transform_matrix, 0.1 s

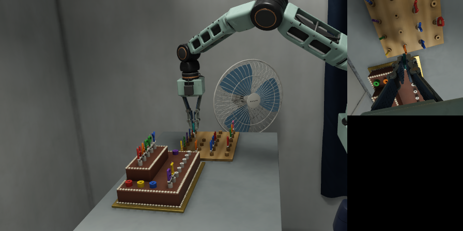R 609 -113 144, 0 0 -100, -100 -1 0, 6. Base. Camera 302 1108 539, 29 -92 -27, -96 -28 -8
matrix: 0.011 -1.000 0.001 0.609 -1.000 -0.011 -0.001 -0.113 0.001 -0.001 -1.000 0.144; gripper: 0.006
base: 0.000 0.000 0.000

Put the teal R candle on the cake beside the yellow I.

matrix: 0.011 -1.000 0.000 0.609 -1.000 -0.011 0.002 -0.061 -0.002 0.000 -1.000 0.145; gripper: 0.000
